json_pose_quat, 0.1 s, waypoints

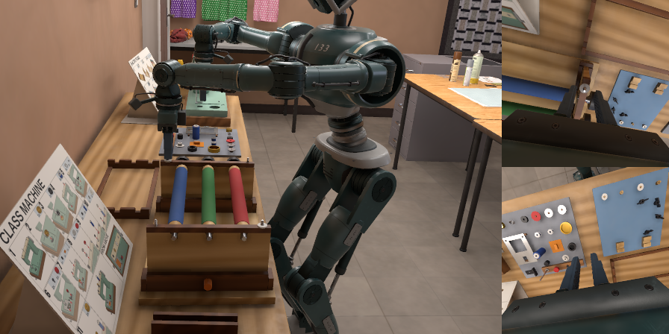R 350 -298 232, 0 1 -100, 33 94 1, 21. L 580 85 188, 0 0 -100, -33 -94 0, 33. Base. Camera 921 1309 651, -40 -84 -37, -91 41 5
{"right": {"position": [0.350, -0.298, 0.232], "rotation": [0.000, 0.169, 0.986, 0.003], "gripper": 0.021}, "left": {"position": [0.580, 0.085, 0.188], "rotation": [0.001, 0.986, -0.168, 0.001], "gripper": 0.033}, "base": [0.000, 0.000, 0.000]}

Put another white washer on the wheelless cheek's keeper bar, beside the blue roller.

{"left": {"position": [0.537, 0.061, 0.213], "rotation": [0.002, 0.974, -0.225, 0.002], "gripper": 0.034}, "base": [0.000, 0.000, -0.001]}
